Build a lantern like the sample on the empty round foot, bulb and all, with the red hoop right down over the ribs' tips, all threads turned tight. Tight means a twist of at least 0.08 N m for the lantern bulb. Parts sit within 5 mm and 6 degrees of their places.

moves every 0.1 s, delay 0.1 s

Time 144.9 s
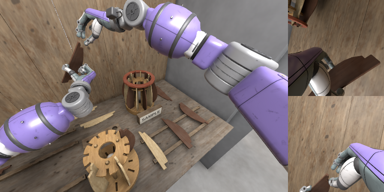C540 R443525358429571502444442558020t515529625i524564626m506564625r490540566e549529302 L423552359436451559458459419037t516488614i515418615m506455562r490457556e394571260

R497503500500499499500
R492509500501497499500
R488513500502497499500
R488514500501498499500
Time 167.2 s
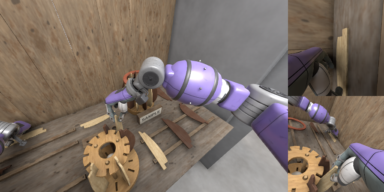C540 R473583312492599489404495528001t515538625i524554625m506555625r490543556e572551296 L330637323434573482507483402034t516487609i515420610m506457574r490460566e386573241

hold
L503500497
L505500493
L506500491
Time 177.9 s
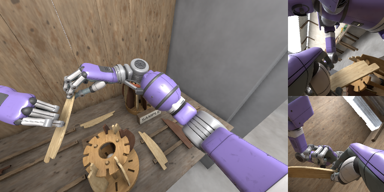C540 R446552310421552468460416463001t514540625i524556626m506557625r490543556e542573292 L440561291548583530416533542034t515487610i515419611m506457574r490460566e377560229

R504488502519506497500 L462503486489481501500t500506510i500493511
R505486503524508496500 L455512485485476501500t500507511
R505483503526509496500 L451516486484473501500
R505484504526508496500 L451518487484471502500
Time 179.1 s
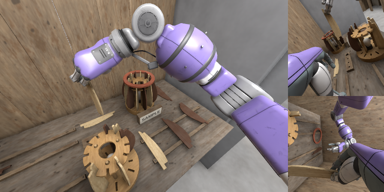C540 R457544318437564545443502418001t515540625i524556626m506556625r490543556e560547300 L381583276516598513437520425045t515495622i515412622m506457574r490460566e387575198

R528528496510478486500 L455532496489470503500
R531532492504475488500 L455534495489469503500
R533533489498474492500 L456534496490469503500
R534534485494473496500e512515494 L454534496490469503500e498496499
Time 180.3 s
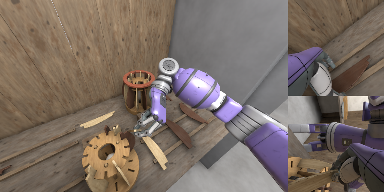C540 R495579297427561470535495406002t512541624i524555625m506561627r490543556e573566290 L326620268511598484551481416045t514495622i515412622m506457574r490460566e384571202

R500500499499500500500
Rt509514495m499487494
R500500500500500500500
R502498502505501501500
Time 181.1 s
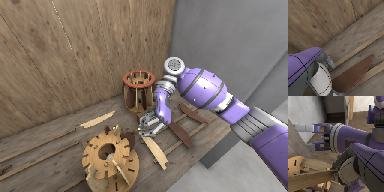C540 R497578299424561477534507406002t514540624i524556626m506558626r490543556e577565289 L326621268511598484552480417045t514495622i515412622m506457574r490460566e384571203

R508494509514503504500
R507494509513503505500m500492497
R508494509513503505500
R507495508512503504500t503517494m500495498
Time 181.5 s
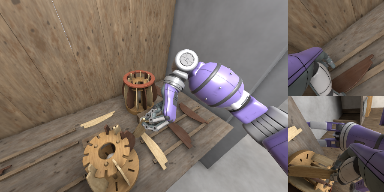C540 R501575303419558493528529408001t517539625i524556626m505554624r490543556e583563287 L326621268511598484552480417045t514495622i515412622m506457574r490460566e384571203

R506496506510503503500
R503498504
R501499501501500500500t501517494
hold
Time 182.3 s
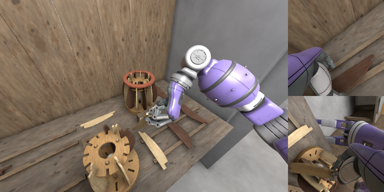C540 R503574306417555504523543413001t517539625i524556626m506554625r490543556e588562285 L326621268511598484552480417045t514495622i515412622m506457574r490460566e384571203

Re512475501
Re511476500
Re509475500
Re508476500
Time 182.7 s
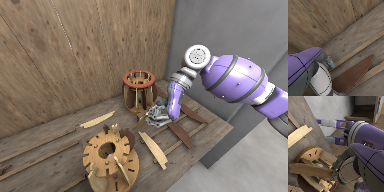C540 R503573306417555505523543413001t516539625i524556626m506554625r490543556e592552285 L326621268510598484552481417045t514495622i515412622m506457574r490460566e384571203

hold
Re502492500
hold
hold
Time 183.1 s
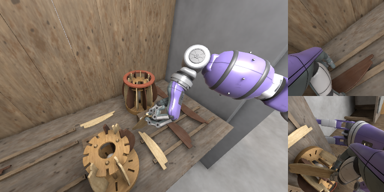C540 R503573306417555504523543413001t516539625i524556626m506555625r490543556e594544285 L326621268511598484552481417045t514495622i515412622m506457574r490460566e384571203

R507492496498499494500t499516494m500495498
R512485492494497489500
R513487491486495490500
R512496493479494492500
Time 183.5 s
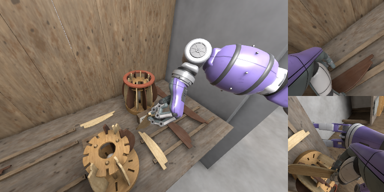C540 R506570305421562500528537412001t515539625i524556626m506555625r490543556e594541286 L326621268510598484552481417045t514495622i515412622m506457574r490460566e384571203

R501512492480494495500
R487525489485495496500
R478522489492497498500e480512510
R474514491497499499500e482506509
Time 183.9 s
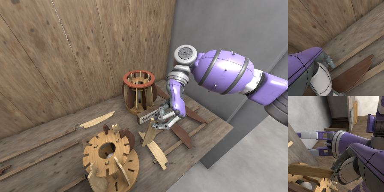C540 R506575299428565476538508408001t515539625i523556626m506555625r490543556e586545291 L326621268510598484552480417045t514495622i515412622m506457574r490460566e383571202

R476509493e485504507
R480507494500500500500
R489504496
hold
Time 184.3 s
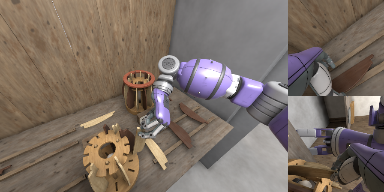C540 R496579296429565473540505408001t515539625i523556626m506555625r490543556e579548294 L326621268510598484552481417045t514495622i515412622m506457574r490460566e384571203

R500500500
hold
R499500500
R497502499497502500500
R494504499495504499500
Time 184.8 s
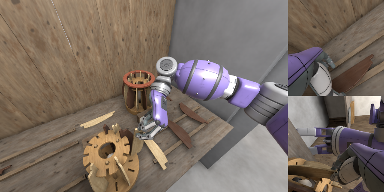C540 R495580296429565473539505408001t515539625i523556626m506555625r490543556e579548294 L326621268511598484552481417045t514495622i515412622m506457574r490460566e384571203

R494504499494504499500
R495504499495503499500
R497506499497502499500t499516494
R499506500
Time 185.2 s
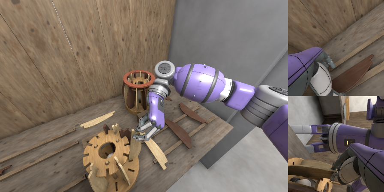C540 R493581295428564472535498406001t515539625i523556626m506555625r490543556e577551294 L326621268511598484552481417045t514495622i515412622m506457574r490460566e384571203

hold
R500501500
hold
hold
R501500497
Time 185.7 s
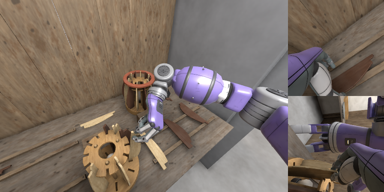C540 R492583295429564472534497406001t515539625i523555625m506556626r490543556e577552294 L326621268511598484552481417045t514495622i515412622m506457574r490460566e384571203

R501500495
R501500496
hold
R500502500
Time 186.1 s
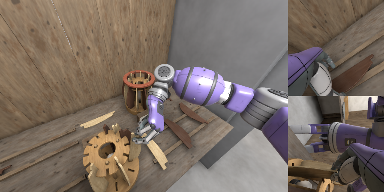C540 R493583294429564472534497406001t515539625i523555625m506556626r490543556e578552294 L326621268511598484552481417045t514495622i515412622m506457574r490460566e384571203

R500504500
R500506500
R500505500
hold
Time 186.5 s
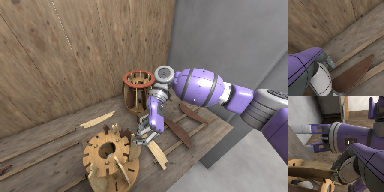C540 R493585294429564472534497406001t515539625i523555625m506556626r490543556e578553293 L326621268511598484552481417045t514495622i515412622m506457574r490460566e384571203

hold
hold
R494501501499500497500e493495504
R488501501499501493500
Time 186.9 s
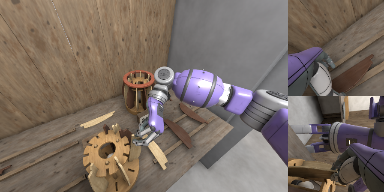C540 R492586294429565472534496406001t515539625i523555625m506556626r490543556e578553293 L326621268510598484552481417045t514495622i515412622m506457574r490460566e384571203

R486501500500501492500
R488503499501500493500
R492505499501500496500
R496506499500500498500t499512496i499494498m500495498
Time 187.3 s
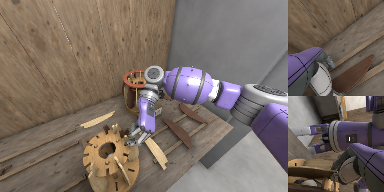C540 R487587294436572472533493406001t515539625i523555625m506556626r490543556e571551297 L326621268511598484552480417045t514495622i515412622m506457574r490460566e384571203

Rt500504499i500498499m500498499
Rt500499500i500501500m500501500
Rt500499500i500502500m500501500
Rt500499500i500502500m500502500
Rt500498500i500503500m500502500
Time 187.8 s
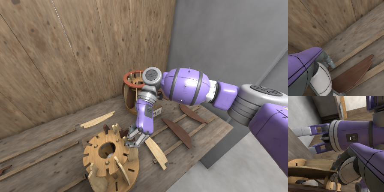C540 R487588294437572472533492406005t514537625i524557626m506557626r490543556e570551297 L326621268511598484552481417045t514495622i515412622m506457574r490460566e384571203

Rt500494500i500505500m500505500r500499502
Rt500494499i500505500m500505499r500499505
Rt501496499i500503500m500503499r500497506
Rm500501500r500498506
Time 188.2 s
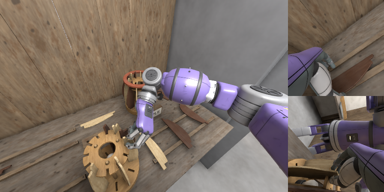C540 R487588294437572472533492406015t514532625i524562625m506562625r490542559e570551297 L326621268511598484552481417045t514495622i515412622m506457574r490460566e384571203

Rr500499505
hold
Rr500500502
R501499500
R502497500r500500501
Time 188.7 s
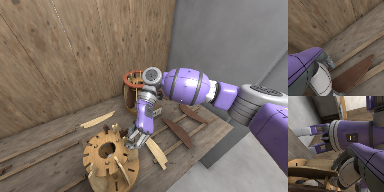C540 R487588294437572472533492406016t515532624i524562625m506563626r490540565e570551297 L326621268511598484552481417045t514495622i515412622m506457574r490460566e384571203

R507488502
R512480503
R513479504e510487499
R511481503e509487499
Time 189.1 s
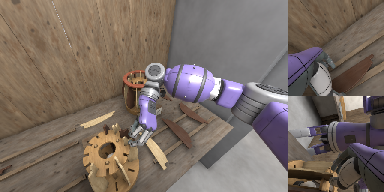C540 R490584294437572472532492406016t515531624i524562625m506563626r490540566e572549296 L326621268511598484552481417045t514495622i515412622m506457574r490460566e384571203

R506489502
hold
R500500500
hold
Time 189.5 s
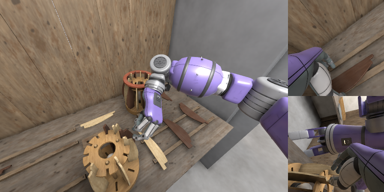C540 R493578295437572472532492406016t515531624i524562625m506563626r490540566e575546296 L326621268511598484552481417045t514495622i515412622m506457574r490460566e384571203

L500502500
R500500500 L500509500
L500517500
L500521500
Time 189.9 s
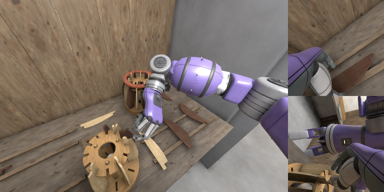C540 R493578295437572472533492406016t515531624i524562625m506563626r490540566e575546296 L326624268511598484552480417045t514495622i515412622m506457574r490460566e384572203

L500522500501500500500
L500519500
L500515500
L500512500
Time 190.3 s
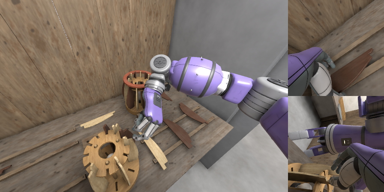C540 R493578295437572472533492406016t515531624i524562625m506563626r490540566e575546296 L326632268511598484552481417045t514495622i515412622m506457574r490460566e385575204

L500511500t501499498i500503496
L500509500t501496493i500505493
L500507500i500504492
L500506500t500495492i500504493
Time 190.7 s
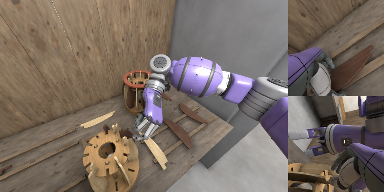C540 R493578295437572472533492406016t515531624i524562625m506563626r490540566e575546296 L326637268511598484552481417040t515492618i515417617m506457574r490460566e386576206

L500505500t500495492i500504492
L500503500t501495492i501504494
L500502500t500498501i501502501
L500501500t500496502i501506500m500500498r500499498
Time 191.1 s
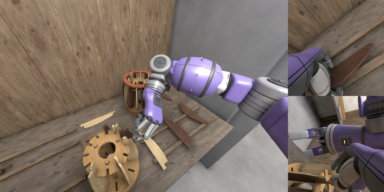C540 R493578295437572472533492406016t515531624i524562625m506563626r490540566e575546296 L326638268511598484552481417032t516486608i516421608m506457574r490460566e386577206

L500500500t500492498i501508497m500500497r500500497
L500499499m500500497r500500497
L500495499t501493495i501505497m500500497r500500497
L500492500t501496497i501503499m500500497r500500497
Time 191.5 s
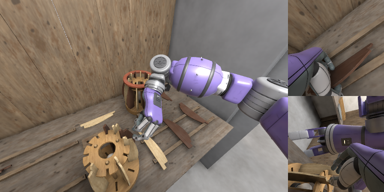C540 R493578295437572472533492406016t515531624i524562625m506563626r490540566e575546296 L326638268511598484552481417021t516479608i517428606m506457571r490460563e386577206

L500492500t501496498i501504500m500500497r500500497
L500495500t500500501i500503502m500500505r500500505
Lt501498501i500503502
Lt501498501i500504501
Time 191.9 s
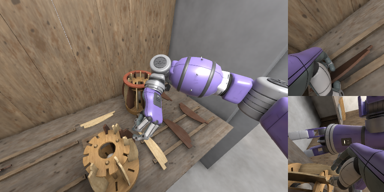C540 R493578295437572472533492406016t515531624i524562625m506563626r490540566e575546296 L326635268511598484552481417016t517476606i518432607m506457571r490460563e386576205

Lt500496500i500505500
Lt500496500i500505500
Lt500498500i500502500
L500501500t500507501i499489500
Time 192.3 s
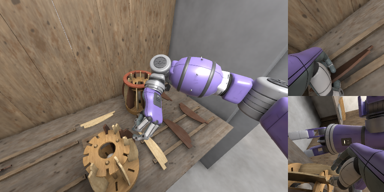C540 R493578295437572472533492406016t515531624i524562625m506563626r490540566e575546296 L326635268511598484552481417010t517472607i518437608m506457574r490460566e386576205

L500504500t498515500i498481499
L500503500t496518507i497478507
L500498500t498514512i498485514
L500496500t500500503i500502499
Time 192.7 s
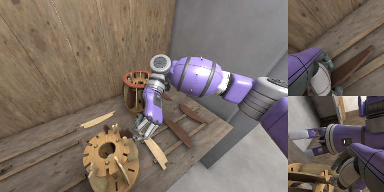C540 R493578295437572472533492406016t515531624i524562625m506563626r490540566e575546296 L326636268511598484552481417036t515487611i515416612m506457574r490460566e386576206

Lt500500501i501503500
Lt499503504i500496506
Lt499509510i500490513
Lt500506508i500494508
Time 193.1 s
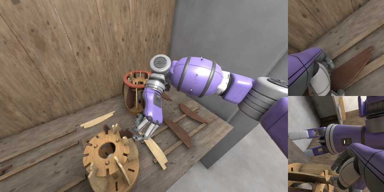C540 R493578295437572472533492406016t515531624i524562625m506563626r490540566e575546296 L326635268511598484552481417042t515491618i515413621m506457574r490460566e386576205

Lt501503503
Lt503501501
Li500499500
L500496500t500501500
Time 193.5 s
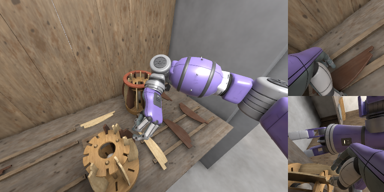C540 R493578295437572472533492406016t515531624i524562625m506563626r490540566e575546296 L326635268510598485552482417048t516496624i515410625m506457574r490460566e386576205

L500489500t498501500i500498500
L500481500i500499500
L500477500499500500500t499500500i501500500
L500478500t500496496i500505494
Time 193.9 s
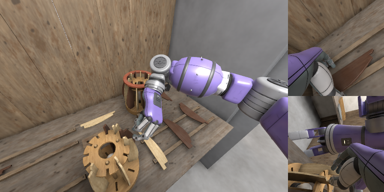C540 R493578295437572472533492406016t515531624i524562625m506563626r490540566e575546296 L326630268510598484552481417050t515497624i515409625m506457574r490460566e385574204

L500483500t500495494
L500489501t500495499i500503501r500500499
L500496500t498501500i500498501r500501500
Lt498502502i500498502r500501500
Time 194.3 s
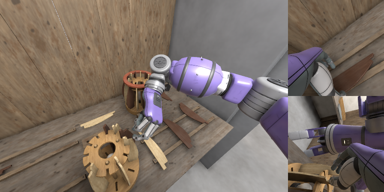C540 R493578295437572472533492406016t515531624i524562625m506563626r490540566e575546296 L326623268510598484552481417042t515492621i515413623m506457574r490460566e384572203

Lt498503500r500500501
Lt501502500i500499500r500499500
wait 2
L500512500
L500522500
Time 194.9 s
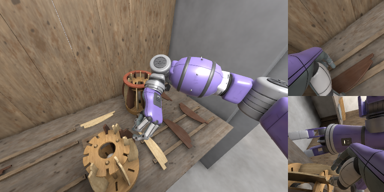C540 R493578295437572472533492406016t515531624i524562625m506563626r490540566e575546296 L326623268511598484552481417046t515495622i515412623m506457574r490460566e384572203

L500523500
L500521500
L500518499
L500515500t500498499i500503496
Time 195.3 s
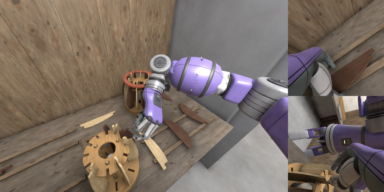C540 R493578295437572472533492406016t515531624i524562625m506563626r490540566e575546296 L326632268511598484552480417046t515495622i515412623m506457574r490459566e385575205

L500511500t500495493i500505492
L500507500t500495492
L500506500t500495491i500504492
L500505500t501495492i501504493
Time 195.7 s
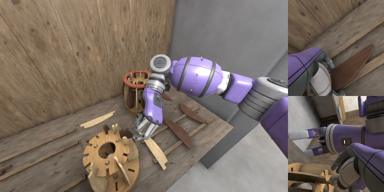C540 R493578295437572472533492406016t515531624i524562625m506563626r490540566e575546296 L326637268511598484552481417039t515491616i515417616m506457574r490459566e386576206

L501503500t500496496i500502498
L501502500t500497502i500502503m500500499r500500499
L500502500t499495503i500506503m500500497r500500497
L500502499t500496502i501504502
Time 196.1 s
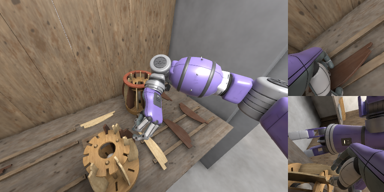C540 R493578295437572472533492406016t515531624i524562625m506563626r490540566e575546296 L326638268510598484552481417035t515488611i515418612m506457574r490459566e386577206

L500500499m500500497r500500497
L500497499m500500497r500500497
L500494499t500495499i500505499m500500497
L500493500t500494498i500506498m500500497r500499498
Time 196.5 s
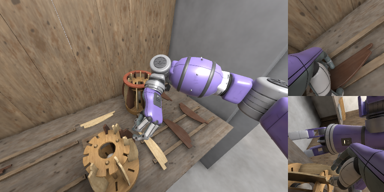C540 R493578295437572472533492406016t515531624i524562625m506563626r490540566e575546296 L326637268510598484552481417035t515487613i516419614m506457570r490459562e386577206

L500495500i500507498m500500497r500499498
Lt500493499i501508498m500500497r500499497
L500499500
Lm500499498r500499498
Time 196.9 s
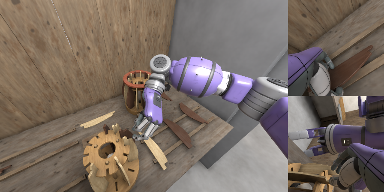C540 R493578295437572472533492406016t515531624i524562625m506563626r490540566e575546296 L326635268511598484552481417034t516487612i515419614m506457566r490458559e386576205

R500499500501501500500t500498500i500502500m500502500 L500498500
R499495502504505498500 L501488500500500499500
R497489505508510496500 L505476502501500499500m500499498r500499499
R496483507512516494500 L518470508503501497500
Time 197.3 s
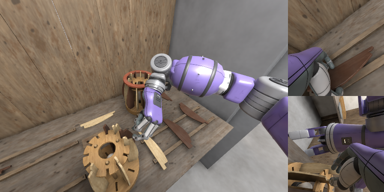C540 R492577296437574476529494405019t515530624i524564625m506564626r490540566e576545296 L326633268511598484552480417034t515486612i515419614m506456564r490457557e386575205

R494479509516522493500 L532469515505502493500t500496499
R491477511516526494500e514469495 L541472520507502491500t500498499r500500499
R488478513514528496500e511469495 L546476522507502490500t500499499i500500499
R485482514512530500500e509476494 L548479524507503488500t501503496i500497496m500502512r500503510
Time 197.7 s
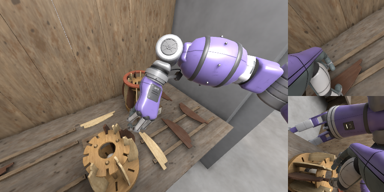C540 R490570300442581507504511401020t515530624i524564625m506564626r490540566e581534295 L336621273517598489549482415025t515480611i516427612m506455562r490457556e387576201

R482484514509531505500e506483495 L547480526507504488500t501503496
R478486515505532509500e505486496 L548479528507504487500i500498497
R475491516500530512500e500491499 L548482528506503486500t501497499i501505499
R473492516496527515500 L546483527506503487500t501495500
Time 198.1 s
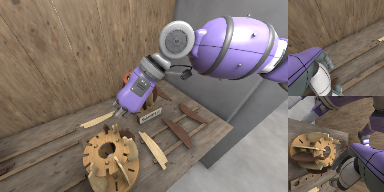C540 R482562309454575548454525415020t515530624i524564625m506565626r490540566e584525293 L360611285535594499542484411027t516482607i516424608m506457574r490460566e389579202

R483497509496515510500 L526491516504502492500t500495500
Li500505500
R500500500500501501500 Li500505500
Li500505500
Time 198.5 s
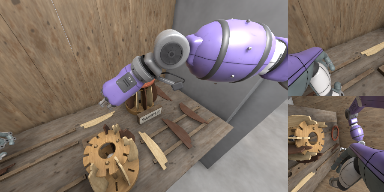C540 R475560313457571556431514429020t515530624i524564625m506565626r490540566e582524293 L373606293546589503537484408019t517477607i517430607m506457574r490460566e389581205

R500501500 L500500500t501497499i501505500
Lt501496499i501505500
R500500500 Lt501496500i501505500
Lt500496500i500505500
